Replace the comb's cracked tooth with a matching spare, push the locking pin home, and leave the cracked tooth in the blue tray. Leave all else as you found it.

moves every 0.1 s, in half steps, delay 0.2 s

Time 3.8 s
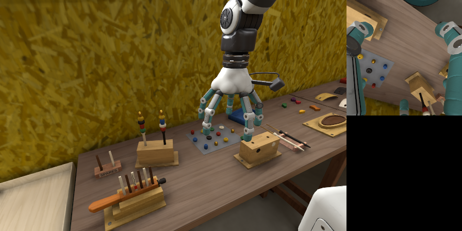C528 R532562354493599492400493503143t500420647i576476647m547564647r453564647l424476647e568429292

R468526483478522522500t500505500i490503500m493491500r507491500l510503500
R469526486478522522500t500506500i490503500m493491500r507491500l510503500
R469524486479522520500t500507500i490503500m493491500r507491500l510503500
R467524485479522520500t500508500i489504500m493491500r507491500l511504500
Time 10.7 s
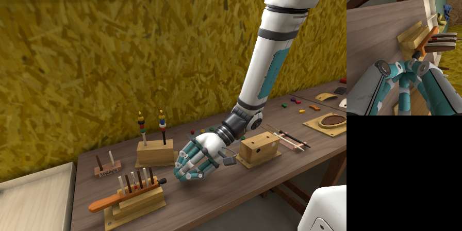C528 R498594340421550465448473581006t500489648i511496649m506509650r493510649l489497649e560467330

R488498493t500492498i508498496m506508495r495506496l489496498
R485498491t500493499r496506498l491497497
R484498493l494498499
R484498493
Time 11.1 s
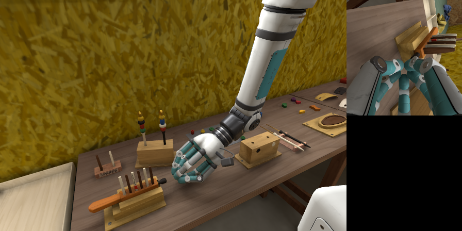C528 R496594339421550465448473581015t500484646i515495646m508512646r491512647l485495648e559467330

R484498493
R483498490
R481498489
R479498488
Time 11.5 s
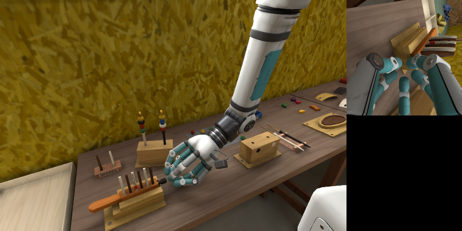C528 R493594338421550465448473581023t500480647i518494646m512516646r489516647l482494647e556467328

R479498488
R481498489
R486498492
R493498496
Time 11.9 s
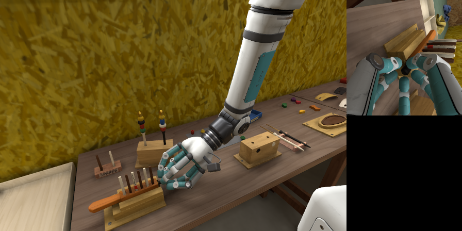C528 R488594336421550465448473581023t500480647i518494646m512516646r488516647l481494647e553467327

Ri501500500
hold
hold
Rm501501501
